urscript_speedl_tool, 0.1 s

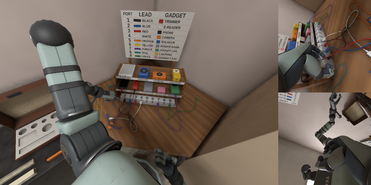R 109 452 63, 7 -99 10, -88 -1 48, 14, tips 15 21 91, 14 58 92, 6 36 62, -9 34 55. L -184 546 390, -3 97 22, -99 1 -16, 13, tips 14 -21 90, 14 -58 92, 6 -36 62, -8 -34 55. Base. Head 40 49. Camera 1463, 0 76 65, 100 0 0

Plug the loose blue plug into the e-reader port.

speedl(in_tool([0.000, 0.000, 0.000, 0.00, 0.00, 0.00]), a=5) # right
rq_move(211) # right
set_thumb([0.000, 0.000, 0.000]) # right
set_index([0.000, 0.000, 0.000]) # right
set_middle([0.000, 0.000, 0.000]) # right
set_ring([0.000, 0.000, 0.000]) # right
speedl(in_tool([0.108, 0.175, 0.152, -0.17, -0.01, -0.79]), a=5) # left
rq_move(213) # left
set_thumb([0.000, 0.000, 0.000]) # left
set_index([0.000, 0.000, 0.000]) # left
set_middle([0.000, 0.000, 0.000]) # left
set_ring([0.000, 0.000, 0.000]) # left
set_base([0.000, 0.000, 0.00])
set_head([0.00, 0.00])
